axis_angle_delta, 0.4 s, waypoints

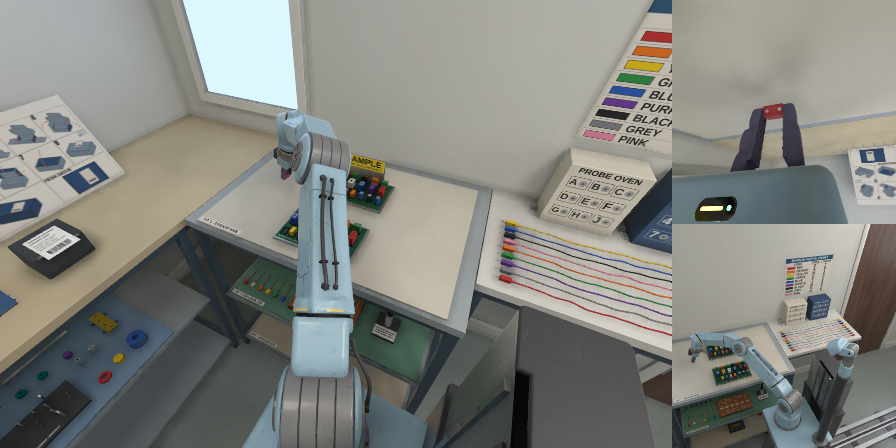R 514 -562 64, 30 -4 -95, 7 100 -2, 21. Base. Head -63 43. Camera -23 111 626, 33 -65 -68, -89 -45 0

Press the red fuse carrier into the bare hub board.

position: -6.6 11.6 1.2; rotation: 0.02 1.00 0.05 43.2; gripper: 0.0
base: 0.0 0.0 0.0
